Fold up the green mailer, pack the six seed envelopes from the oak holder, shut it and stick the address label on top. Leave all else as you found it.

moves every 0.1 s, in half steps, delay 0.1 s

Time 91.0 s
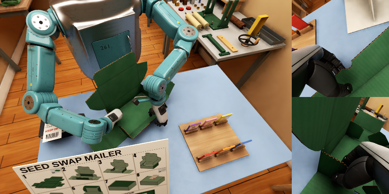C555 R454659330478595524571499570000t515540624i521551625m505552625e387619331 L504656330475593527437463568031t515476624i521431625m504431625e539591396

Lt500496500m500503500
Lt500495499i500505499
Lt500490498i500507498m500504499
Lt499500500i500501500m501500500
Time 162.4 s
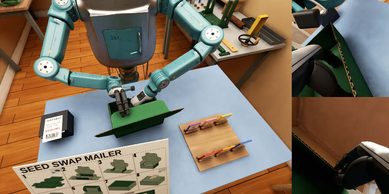C555 R475612317531525408508403476002t515538624i522556625m503556625e386607367 L485663348499600499590501544084t515504625i521407626m504403625e566590392

R491450519536500512500t500499500m500501500
R480446529534500511500t500493500i500507500m500507500
R455440546526500508500t500487500i499513500m500512500
R452452544516500506500t500485500i499515500m501514500e457464502
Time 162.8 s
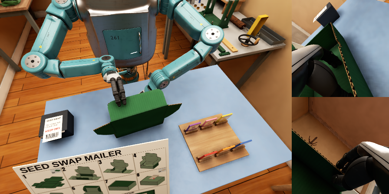C555 R471602324528549417515413454010t515535624i522559625m503560625e379598365 L485663348499600499590501544084t515504625i521407626m504403625e566590392

R472478521
Rt500494501
Lt500494500
Li501500500
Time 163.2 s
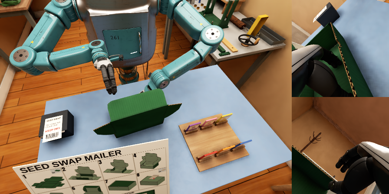C555 R465597329527553420517415450035t515522624i521572625m504572625e376596366 L485663348499600499590501544084t515504625i521407626m504403625e566590392

hold
Lt500495501i500499500
Lt500496501
Lt500497501i500498500
hold
R501502497
hold
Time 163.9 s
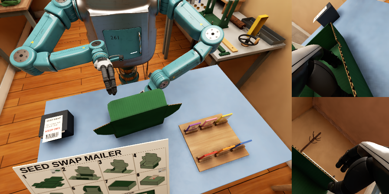C555 R466597329527553419516415450036t515521625i521572625m504572625e376596366 L485663348499600499590501544086t515504624i521405626m505403625e566590392

R495504494501496502500t500506500i500499501m500498501
R465512476504480505500i500497501m500496501 L506524504
R430522457510462508500i500496500m500495500e363442561
R412528450513452509500t500506500i500494500m500494500e352430586 L506526504t500496501i500501500
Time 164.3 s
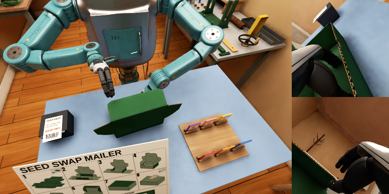C555 R459599325535556425527417450028t515526625i521569626m504569626e362590372 L485663348499600499590501544086t515505624i521405626m505403625e565590392

R411528448515448509500t500506500i500494500m500494500 L506526504
R413528447515448509500i500495500m500495500
R420528448512452508500t500506500i500494500m500494500
R428536451510456507500t500506500i500494500m500494500 Lt500494501
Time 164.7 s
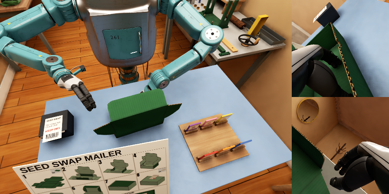C555 R442605315555565447549424457015t515532625i521563626m504562626e343583388 L484663348499600498590501544086t515505624i521405626m504404625e565590392

R438546451509458505500t500506500i500494500m500494500e506566513
R464574448502460495500t500506500i500494500m500494500e541598488 Li500501500
R496590443494462481500t500506500i500494500m500494500e577614466
R523588430491474480500t500505499i500493499m500494499e605596446
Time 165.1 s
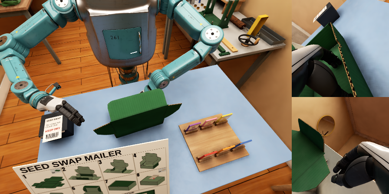C555 R435619305570563467557422472000t515540625i521556626m504555626e351602386 L484663348499600498590501544086t515505624i521405626m504404625e565590392

R548566421494486487500t500506498i500496498m500498499e619558433
R577540432498494495500t502516494i499490496m500495497e612526437 Lt500495501
R589524458t503527488i498484492m501493496
R553508500t505533482i498479489m501490494 Li500499500
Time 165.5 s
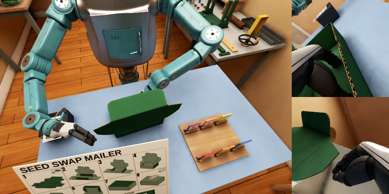C555 R449628293577557470553418479000t514546623i522552625m504551624e373611374 L484663348499600499590501544086t515505624i521406626m505404625e565590392

R505498540m501491495
R482496558
R489496560t506528484i498479489 Li500501500
R498500558500504500500 Lt500494501
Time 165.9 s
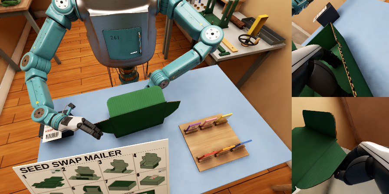C555 R449628303576557469553418478000t514548622i521552625m505550624e364612381 L484663348499600499590501544086t515505624i521405626m505404625e565590392

R504502557500510500500 Lm500501501
R511500548500516500500
R519498537500518500500
R527496530500518500500
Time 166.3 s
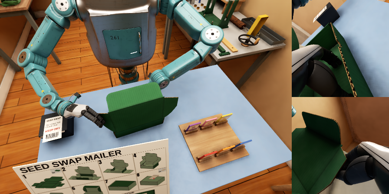C555 R450627313572558462551418473000t514549622i522552625m505550624e356614389 L484663348499600499590501544086t515505624i521405626m505404625e565590392

R533494525498518501500 Lt500495501m500500501
R540496517498518501500
R546498510499518498500
R551500501501518497500 Li500499500
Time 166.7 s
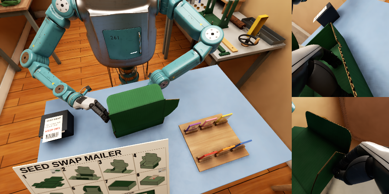C555 R457626317566557452547418466000t514549622i522551625m505550624e358618391 L484663348499600499590501544086t515505624i521405626m505404625e565590392

R552502494500518500500
R552506483500512500500
R550510475500506500500 Li500501500
R544514471 Lt500494501
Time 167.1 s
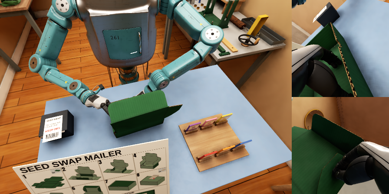C555 R467627314562557446543418462000t514549622i522551625m505550624e367622388 L485663348499600499590501544086t515505625i521405626m505404625e565590392

R535514471500502500500 Lm500501501
R527514472
R522512475
R514508483 Lt500495500
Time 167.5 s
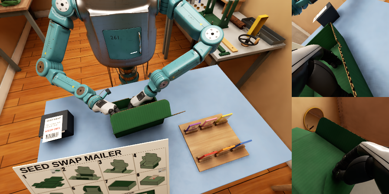C555 R473629309561557445542418462000t514549622i522552625m505550623e374624385 L484663348499600499590501544086t515505624i521405626m504404625e565590392

R503504497
R481494522 Lm500500501
R456486544 Lt500496501i500499500
R432484544500496500500
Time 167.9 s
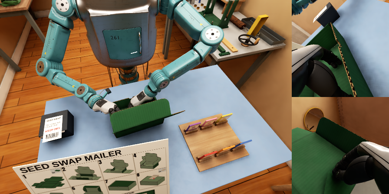C555 R469628314561557445543418462000t514549622i522552625m505550624e369624388 L485663348499600499590501544086t515505624i521405626m504404624e565590392

R418486532500490500500
R411492507500482500500 Lt500497501
R415496486500476500500
R444498483502482499500
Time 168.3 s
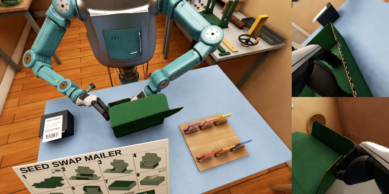C555 R452625317567557452547418467000t514549622i522552625m505550624e355617394 L484663348499600499590501544086t515505624i521404626m504404624e565590392

hold
Lt500496500
hold
hold
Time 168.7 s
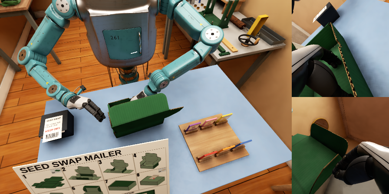C555 R449625316569557455547418468000t514549622i522552625m505550624e353615394 L484663348499600499590501544087t515505624i521404626m504404624e565590392

Lt500496501
R501502497502500504500t505526485i497481490 L506518504
R501504502508500514500t504514493i498489495m500498498 L506498504
R501504508516502521500t502495500i499501499m500506501 L506476504t500497501
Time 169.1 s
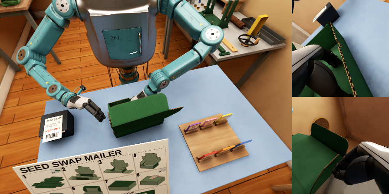C555 R450626317566561457551421466000t514549622i522552625m505551624e352611392 L485663348500600499590501544085t515503624i521404626m504402625e566590392

R499502512520504524500t501484502i500508500m500510501 L503454503
R495502513520506524500t501492502i500502500m500503501 L500442500i500501500m500502500
R494504511520506526500t501490502i500506501m500505501 L505448502499498503500t500498500i500502500m500501500
R496508511521504528500t500490501i499509501m500508501 L512456503497496503500t500502500i500501500
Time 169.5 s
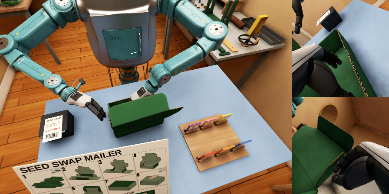C555 R449627319553577464562436454005t515537624i522557625m504557625e348589383 L486652349499600499589501545082t515501625i521405626m504405625e569584393

R496508511519504529500t500488500i499511500m500511500 L518458505496496506500t500499500i500501500m500501500e525476517
R496506511519504529500e524408470 L518458505496496506500t500491501i500506501m500504500
R500508515524504533500t500499500i500501500m500501500e540398467 L531460510491490513500t500497500i500504500m500505500
R506514524532500543500t500496500i500504500m500504500e572364459 L557462518484482523500t500499499m500505500
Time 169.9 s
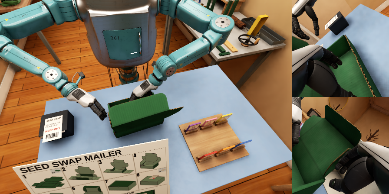C555 R447629322534591476571458444025t515527624i521567625m504567625e353568376 L490643350494600494587508549073t515496626i521410626m504408625e576580398

R507514525532498547500i500503500m500503500 L574464524478478530500t500498499i500504499m500507500
R507510521523494538500t500491500i500509500m500509500 L572468525477480528500t500492499i500508500m500505500
R509512516516492526500t500487500i500512500m500512500e588416487 L563476522481482526500t500491500i500504500m500505500
R514512516513488520500t500498500i500501500m500501500e568450491 L558476518483482525500t500495500i500506500m500507500
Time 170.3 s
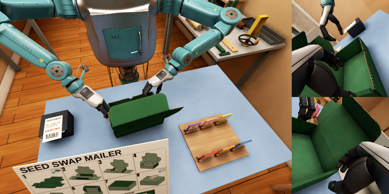C555 R448632328509599493581489442041t515519625i521575625m504575625e372543370 L504636354476594477575533558062t515491624i521416626m504414625e590583421

R525512522509478516500t500497500i500502500m500503500e550480489 L560476517482482523500t500493500i500504500m500510500
R537510525504466509500t500494500i500506500m500507500e523516483 L564476515480480524500t500497500i500504500m500505500
R541516528502462504500t500497500i500504500m500505500e493552479 L561480510482482523500t500494500i500507500m500507500
R541516528503460501500t500493500i500507500m500507500 L553484491483486521500t500490500i500512500m500505500
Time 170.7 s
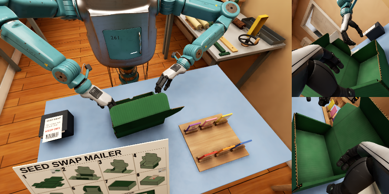C555 R455634333502600498592498460052t515514625i521581625m504582625e378546367 L517630357464584460558554561050t515486625i521421626m504423625e596584440

R541514528501458502500t500490500i500509500m500509500 L545488478483488516500t500489500m500505500
R544516529501454502500t500498500i500502500m500501500 L543494470484488514500t500489500m500507500
R553520535501446502500t500495500i500504500m500503500 L554494454481486515500t500490500i500506500m500511500
R559530539501440502500t500492500i500507500m500507500 L559494436477486517500t500496500i500506500m500505500e486556504
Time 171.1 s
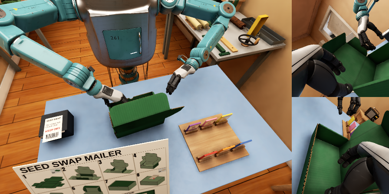C555 R464638339500600500600500493062t515508625i521585626m504586626e379561362 L527627350459574447546567558027t515473625i521432626m505432626e596590446

R546558530500452500500t500488500i500511500m500511500 L562496428475484518500t500495500i500506500m500506500e483560492
R528584518500472500500 L560500423477484517500t500496500i500506500m500506500e479558479
R510600508500488500500 L544506412483488512500t500495500i500506500e476550452
R503598501 L521516405490494507500t500495500i500506500m500506500
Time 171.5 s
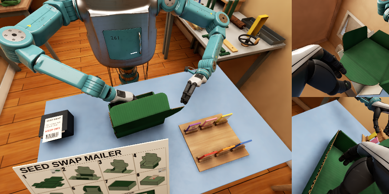C555 R471653344500600500598500518084t515497625i521596626m504596626e387576359 L538627332457559432532580550014t515468625i521440626m505440626e592601441

R499578498 L486522405t500495500i500506500m500506500
R500550500 L458520416498498501500t500494500i500506500m500506500
R498524501 L462512449t500494500i500507500m500506500
R494522501m499502501 Lt500494499m500505499
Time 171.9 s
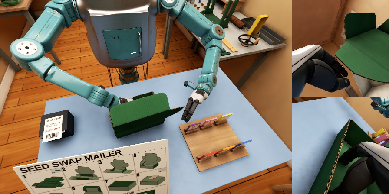C555 R472663344501600500598499518085t514495624i521596626m505595625e389583359 L533630316456557430530582548000t515462625i521447626m505446626e584608426

Rt501502500m499503501 Lt500495499i500505499m500503499
Lt501485494i499511495m500506497
Lt503474488i498518491m500509495
Rt501503500m499504502 Lt505467482i498523488m500511494
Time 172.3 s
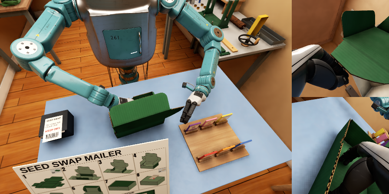C555 R472663344501600499598499518085t515495624i521596626m505595624e389583359 L533631316457557430530582549000t514457624i521450625m504451624e584608426

L500500496
Ri500501500m498504502 Li497521489
Rt501503501m498504502 L500502496t506473485i497522488m502507496
Ri500500499m498505502
Rt501504501i500499500
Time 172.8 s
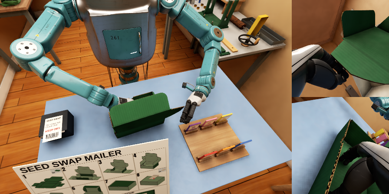C555 R472663344502600499598498518085t515496624i521597625m505596625e388583359 L533631316457557430530582549000t513453622i522451625m503453623e584608426

hold
L500498509
Rm497506501 L496492530500498500500
L491490543
L487492543
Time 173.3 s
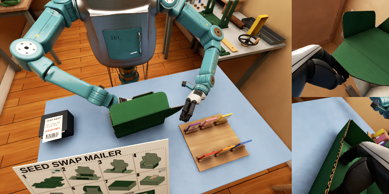C555 R472663344502600499598498518085t515496624i521597625m505596625e388583359 L532629320458557430530582549000t513453622i522451625m503453623e585609431

Rt502504501 L482494539
L481494537
Rm497507501 L473496538500498500500
L463498545500492500500
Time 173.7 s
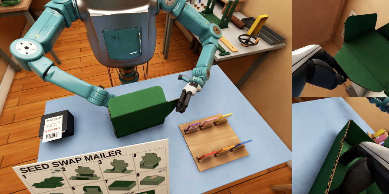C555 R472663344502600500598498518085t515496624i521596625m504596625e388583359 L529628329458557430530582549000t513453622i522451625m503453623e586612439

L458500543500486500500
L460500529500482500500
L464498512500480500500
Rm497508501 L463496501500480500500
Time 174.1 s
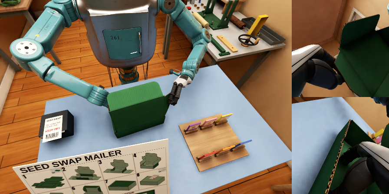C555 R472663344502600499598498518084t515497624i521596625m504596625e388583359 L522627336464557426525582551000t513453622i522451625m503453623e578625447

L462494489500480500500
Rt503504501 L461492476500482500500i497520489
L459494468500482500500
Rm498508500 L459500463501482502500
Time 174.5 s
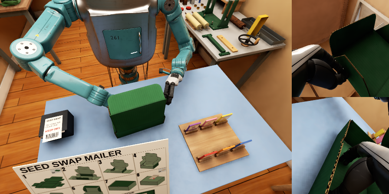C555 R472663344502600499598498518084t515497625i521596625m504596625e388583359 L514626334477558422517582555000t513453622i521452625m503453623e555642447

L461508463501484502500
Rm498508500 L467512460500490500500
L475516459500494500500
L483514457
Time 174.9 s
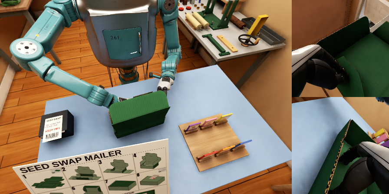C555 R472663344501600499598499518085t515497625i521596625m504598625e388583359 L507627327484558420511582556000t513453622i521452625m503453623e539646441

L490514458500500500500
L494514463
Rt502503500m499505501 L498512472
hold
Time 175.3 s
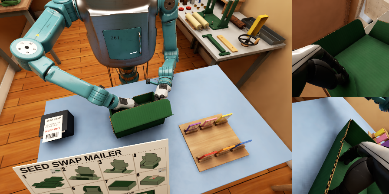C555 R472663343501600499598499518085t515497625i521596625m503599625e389583359 L505629320485557419511582556000t513453622i522451625m503454623e537646436

Rt502503500m500504501 L500500511m502506497
L502490548
Rm500503502 L515486572500502500500
L535486578500506500500m502507496
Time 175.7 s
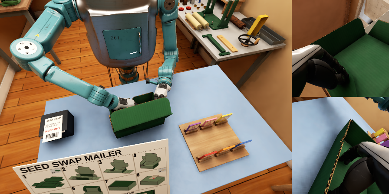C555 R472663343501600499598499518086t516497624i521596625m503599625e388583359 L506628326484557420511582556000t513452622i522451625m503453623e539647443

Rm500502502 L556490567500514500500
L575492550500522500500
Rt501503501m500501501 L567494531500522500500m499508495
L536496512
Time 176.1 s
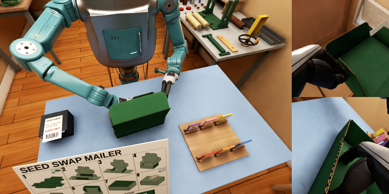C555 R472663343502600499598498518086t516497624i521596625m504599626e388583359 L518625339476557422518582554000t515453622i522450625m506452624e564636453

Rm500501501
Lt505480491i497517492m502505498
Rt500503501m500500501 Lt505480490
Lt505482492i497515493m502505498
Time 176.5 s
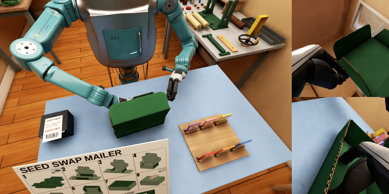C555 R472663343502600499598498518086t516497624i521596625m504598626e388583359 L520625340473557422519582554000t513452622i522451625m503453624e566635453

Lt504486494i497512494m501504498
Rt500502500m500501500
Rt499504500i500498500m500499500
Rt500508501i500495501m500498500 Lt504483492i499516493m501505497
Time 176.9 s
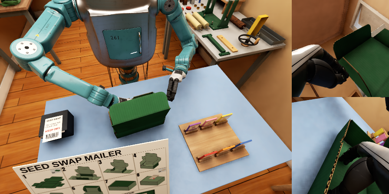C555 R472663343502600499598499518086t516496625i521596625m504598625e389583359 L520625340473557422519582554000t513452622i520449626m503452624e566635453

Rt500511502i500494501m500496501 Lt505482491i499518492
Rt500509501i500497501 Li500518492
Rt500507501i500498500m501497501 Lt505483492
Lt504482491
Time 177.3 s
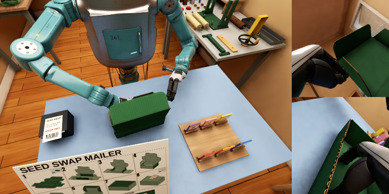C555 R472663343501600499598499518085t516496624i521595626m504598625e389583359 L520625340473557422519582554000t513451622i522450625m504452624e566635453

hold
Rt500506501
Rt500505501i500499501m500498501 Lm501506497
Rt500504500i500500501
Rt500503500
Rt500505501i500499500
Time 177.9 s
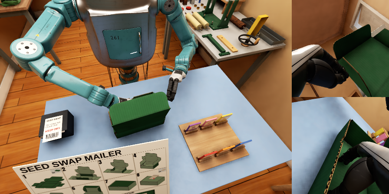C555 R472663343501600499598499518085t516496624i521595626m504598625e389583359 L520625340473557422519582554000t513451622i522450625m504452624e566635453

Rt500506501m501497500
hold
Rt500506501
Rt500505501m500498501
Rt500504501
Ri500500499
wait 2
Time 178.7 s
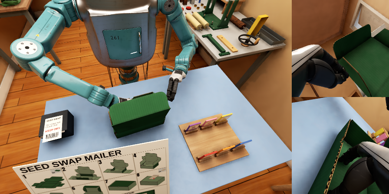C555 R472663343501600500598499518085t515496625i521594626m504598625e389583359 L520625340473557422519582554000t513451622i522450625m504452624e566635453

Ri500500501
hold
Rt500503500
Rt500504500
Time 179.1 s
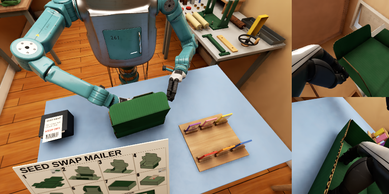C555 R472663343501600499598499518085t515496625i521595626m504598625e389583359 L520625340473557422519582554000t513451622i522450625m504452624e566635453

R493516503t500505501i500499500 L503500501506500499500
R493478503t500504501i501500500m500499501 L516490521529498491500t504490495i498510495m501502498
R495432502t500500501i500503500m501500501e488446499 L533476540553496485500t503500500i499503498m501498500
R497392499500502500500t500495499i500505499m501502500e483424501 L546470543565494479500t502513502i500492500m500491501
